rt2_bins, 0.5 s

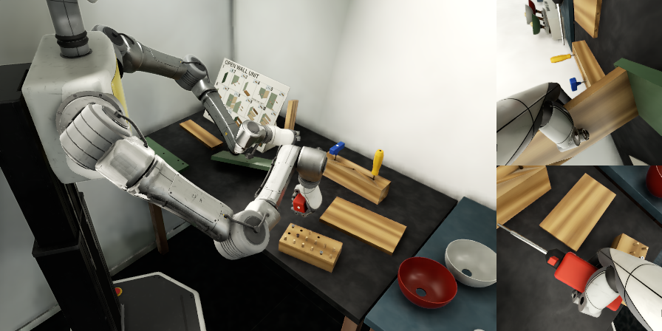R 619 -42 837, -36 57 -74, 51 -54 -67, 0, tips 17 39 130, 24 58 132, 5 49 130, -11 57 130. L 695 244 898, 51 73 -45, -82 57 0, 10, tips 15 -30 134, 25 -56 136, 5 -56 135, -11 -56 131. Base. Camera 204 -923 1736, 21 76 -61, 96 -27 0

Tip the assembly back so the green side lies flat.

0 128 128 128 128 128 128 255 128 128 128 128 128 128 128 128 128 128 128 128 106 97 118 184 90 122 255 128 128 128 128 128 128 128 128 128 128 128 128 128 128 128
